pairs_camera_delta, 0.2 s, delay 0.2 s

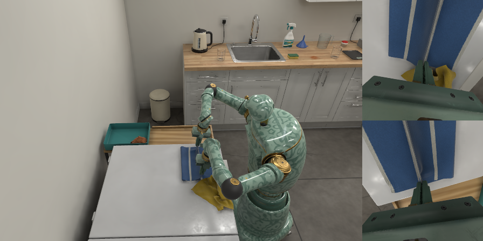R 106 150 1643, -19 78 59, -98 -12 -16, 2. L 119 295 1457, -20 78 59, 98 12 16, 2. Base. Camera 1238, -1 -79 -61

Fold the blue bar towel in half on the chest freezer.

R: position x=+0 y=+0 z=+0 rotation rx=+0.1 ry=+0.0 rz=+0.0 grip=-1 | L: position x=+0 y=+0 z=+0 rotation rx=-0.1 ry=+0.0 rz=+0.0 grip=-1 | base forward=-7 left=+0 turn_left=+0.0
